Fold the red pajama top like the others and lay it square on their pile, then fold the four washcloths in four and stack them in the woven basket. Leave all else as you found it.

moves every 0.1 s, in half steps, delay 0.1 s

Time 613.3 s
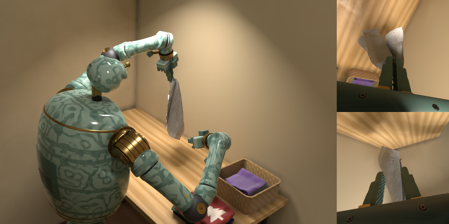C526 R540706597461543581410500457030e535721496 L511655654520594529554465576004e438633660

hold
hold
hold
hold
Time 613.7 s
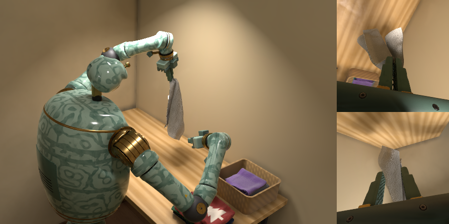C526 R540706597461543581410500457030e535721496 L511655654520594529554465576004e438633660

hold
hold
hold
hold
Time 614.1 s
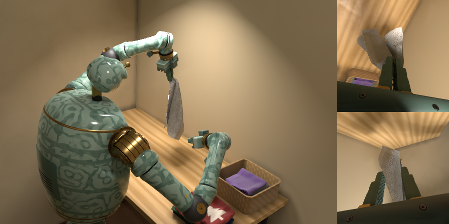C526 R540706597461543581410500457030e535721496 L511655654520594529554465576004e438633660

hold
hold
hold
hold
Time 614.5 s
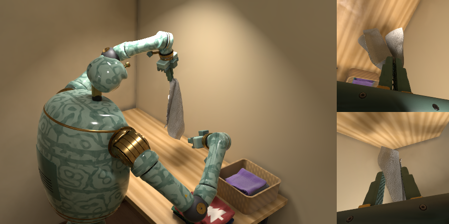C526 R540706597461543581410500457030e535721496 L511655654520594529554465576004e438633660

hold
hold
hold
hold
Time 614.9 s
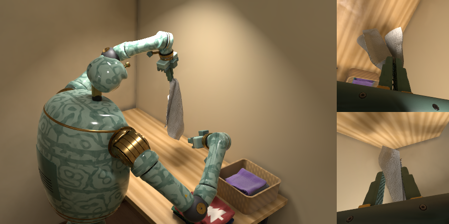C526 R540706597461543581410500457030e535721496 L511655654520594529554465576004e438633660

hold
hold
hold
hold
hold
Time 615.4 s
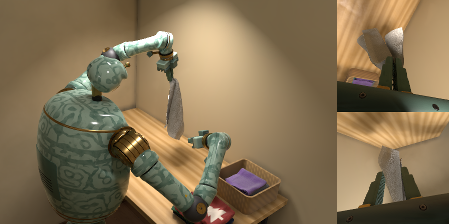C526 R540706597461543581410500457030e535721496 L511655654520594529554465576004e438633660

hold
hold
R495500503 L499498498501496497500
R488500508500504500500 L499498498499490496500
R482500510503506501500 L498496501497486495500
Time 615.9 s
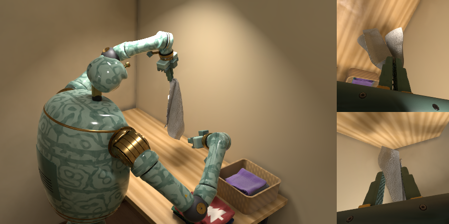C526 R540706597461543581410500457030e535721497 L511655654521593529553464577004e438633660

R479500512503508501500 L498496501497484495500
R477498516503510501500 L498496501495480493500
R474500518504510502500e482524512 L500496500494476492500
R471500518504510502500e477526513 L499494498494476492500
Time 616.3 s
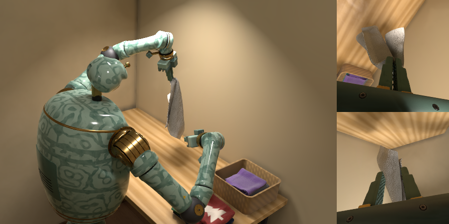C526 R535706600466542584407500462030e532724498 L511655654521593529541465584004e437632660

R472500516503512501500 L500494500495476493500
R472500516503512501500 L500494500494474492500
R474500518506510501500 L499496498496474491500
R474500518504510499500 L498496501496476491500
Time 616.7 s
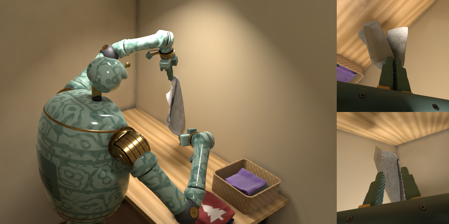C526 R529706605473540588404500471030e528729500 L511654654520593529522467592003e436630659

R471500518503510501500 L498496501494476492500
R471500518504510502500 L498494501494476492500
R474500518504512502500 L499494498494476492500
R477500516503510501500 L499496498495478493500
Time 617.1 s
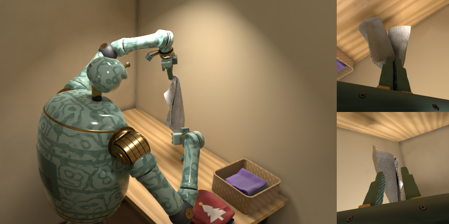C526 R524707609480537591402500478030e523733504 L511653654521593529502470595003e435628658

R479500512503508501500 L500496500497482495500
R482500510503506501500e475516517 L500496500497484495500
R488500508502504499500 L500498500498488497500
R493498505500502500500
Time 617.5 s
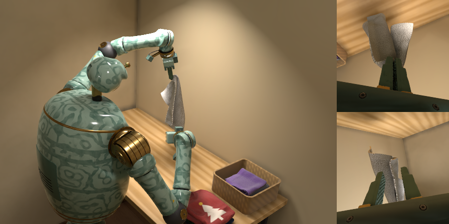C526 R519707612486535593401500485030e518737507 L511653654521593529486473595003e435626657

L499498498499498498500
hold
hold
hold
